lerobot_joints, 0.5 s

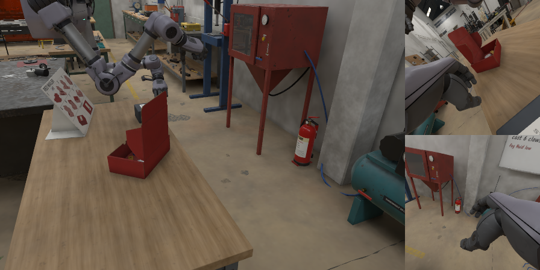R joints 25 2 117 35 -94 12, 561 -151 1188, 6 50 -86, 95 23 20, 65, tips 15 7 124, 24 87 125, 5 87 125, -11 40 66, -27 38 59. L joints 1 -5 100 52 -92 -79, 393 65 906, 3 -34 -94, -9 94 -34, 30, tips 15 -24 124, 23 -70 125, 5 -69 125, -11 -40 66, -27 -38 60. Torso joints 598. Base. Camera 442 -1378 1447, 12 88 -45, 99 -13 1
{"right_j1.pos": 25.3, "right_j2.pos": 2.5, "right_j3.pos": 117.1, "right_j4.pos": 35.1, "right_j5.pos": -93.6, "right_j6.pos": 11.7, "right_grip.pos": 68, "right_thumb_x.pos": 15.1, "right_thumb_y.pos": 6.8, "right_thumb_z.pos": 124.4, "right_index_x.pos": 24.1, "right_index_y.pos": 86.7, "right_index_z.pos": 125.4, "right_middle_x.pos": 5.0, "right_middle_y.pos": 87.0, "right_middle_z.pos": 125.4, "right_ring_x.pos": -11.3, "right_ring_y.pos": 40.1, "right_ring_z.pos": 66.2, "right_little_x.pos": -27.1, "right_little_y.pos": 37.8, "right_little_z.pos": 59.1, "left_j1.pos": 0.7, "left_j2.pos": -5.0, "left_j3.pos": 100.0, "left_j4.pos": 51.5, "left_j5.pos": -92.0, "left_j6.pos": -78.6, "left_grip.pos": 32, "left_thumb_x.pos": 15.1, "left_thumb_y.pos": -24.2, "left_thumb_z.pos": 124.5, "left_index_x.pos": 22.5, "left_index_y.pos": -69.8, "left_index_z.pos": 125.1, "left_middle_x.pos": 5.0, "left_middle_y.pos": -69.5, "left_middle_z.pos": 125.1, "left_ring_x.pos": -11.3, "left_ring_y.pos": -40.0, "left_ring_z.pos": 66.2, "left_little_x.pos": -27.0, "left_little_y.pos": -37.6, "left_little_z.pos": 59.6, "t1.pos": 597.7, "forward.pos": 0.0, "left.pos": 0.0, "turn_left.pos": 0.0}

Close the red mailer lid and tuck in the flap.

{"right_j1.pos": 25.3, "right_j2.pos": 2.5, "right_j3.pos": 117.1, "right_j4.pos": 35.2, "right_j5.pos": -93.6, "right_j6.pos": 11.8, "right_grip.pos": 68, "right_thumb_x.pos": 15.0, "right_thumb_y.pos": 7.1, "right_thumb_z.pos": 124.4, "right_index_x.pos": 24.4, "right_index_y.pos": 87.2, "right_index_z.pos": 125.4, "right_middle_x.pos": 5.0, "right_middle_y.pos": 86.9, "right_middle_z.pos": 125.4, "right_ring_x.pos": -11.5, "right_ring_y.pos": 40.4, "right_ring_z.pos": 66.0, "right_little_x.pos": -27.4, "right_little_y.pos": 37.9, "right_little_z.pos": 58.6, "left_j1.pos": 0.7, "left_j2.pos": -5.1, "left_j3.pos": 100.0, "left_j4.pos": 51.5, "left_j5.pos": -92.0, "left_j6.pos": -78.5, "left_grip.pos": 32, "left_thumb_x.pos": 15.1, "left_thumb_y.pos": -23.7, "left_thumb_z.pos": 123.9, "left_index_x.pos": 22.5, "left_index_y.pos": -70.4, "left_index_z.pos": 125.1, "left_middle_x.pos": 5.0, "left_middle_y.pos": -69.7, "left_middle_z.pos": 125.2, "left_ring_x.pos": -11.3, "left_ring_y.pos": -39.9, "left_ring_z.pos": 66.5, "left_little_x.pos": -27.0, "left_little_y.pos": -37.5, "left_little_z.pos": 59.7, "t1.pos": 597.7, "forward.pos": -4.0, "left.pos": 0.9, "turn_left.pos": -2.6}
